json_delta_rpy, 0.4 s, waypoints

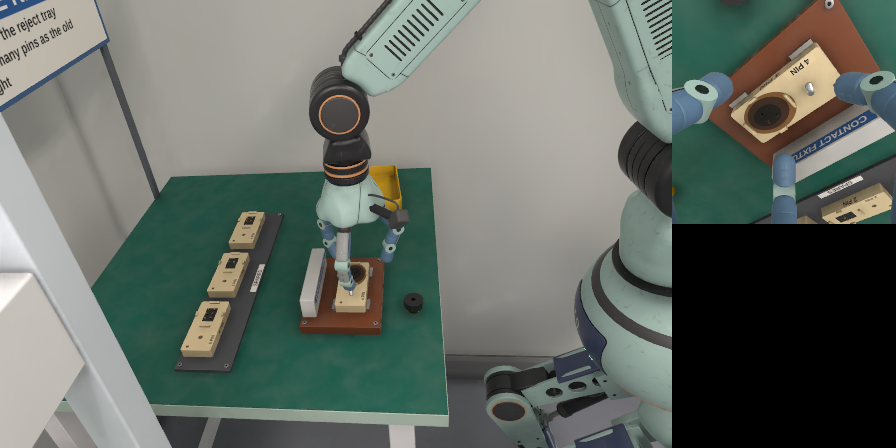R 398 53 879, -1 1 -100, 94 35 -1, 74, tips 0 -45 146, 39 22 146, -39 23 146. Base. Camera 309 647 1376, 15 -80 -58, -99 -11 -10

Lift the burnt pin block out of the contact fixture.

{"arm": {"position": {"x": 23.5, "y": -6.6, "z": -16.1}, "rotation": {"roll": 0.0, "pitch": 0.0, "yaw": -19.8}, "thumb": {"thumb_x": 0.0, "thumb_y": -0.1, "thumb_z": 0.0}, "index": {"index_x": 0.9, "index_y": 0.3, "index_z": -0.3}, "middle": {"middle_x": -1.0, "middle_y": 0.2, "middle_z": -0.2}}}
